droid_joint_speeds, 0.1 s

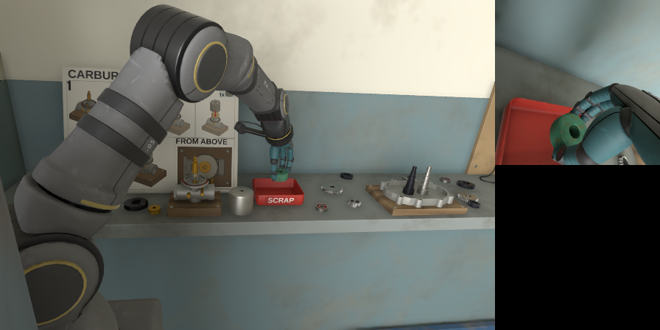R joints 59 34 25 84 -26 29 16, 498 -356 67, 0 0 -100, 77 -63 0, 37, tips 14 13 105, 20 63 105, 5 63 105. Torso joints 485. Base. Camera -227 -163 376, 92 -14 -36, -13 -99 6

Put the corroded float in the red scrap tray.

[-0.08, 0.04, -0.13, 0.24, -0.09, -0.29, 0.14, 0.72, 0.000, 0.000, 0.000, 0.000, 0.000, 0.000, 0.000, 0.000, 0.000, 0.000, 0.000, 0.000, 0.00]
